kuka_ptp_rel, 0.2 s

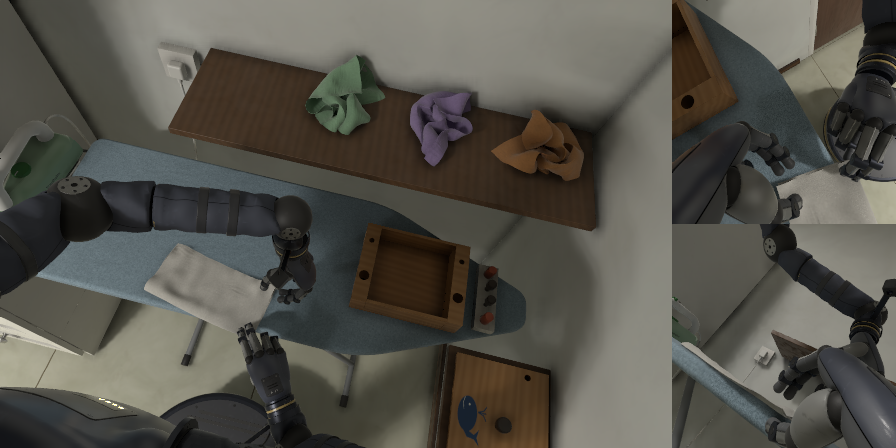R joints 9 42 -91 86 -119 -69 148, 317 -87 889, 72 53 -44, 35 26 90, 27, tips 15 26 124, 23 68 125, 7 68 126, -10 40 66, -21 39 59. L joints 67 -11 -94 62 81 -80 -12, 404 -122 965, -20 56 -80, 3 82 57, 27, tips 15 -26 124, 24 -67 125, 7 -68 125, -10 -40 66, -21 -39 59. Torso joints 869. Base. Camera 120 -253 1833, 47 5 -88, 22 -97 7

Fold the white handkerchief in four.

R: PTP_REL {A1 0.28, A2 -0.42, A3 0.15, A4 -0.16, A5 0.21, A6 0.43, A7 -0.06}
R: GRIP(27.6)
L: GRIP(27.2)
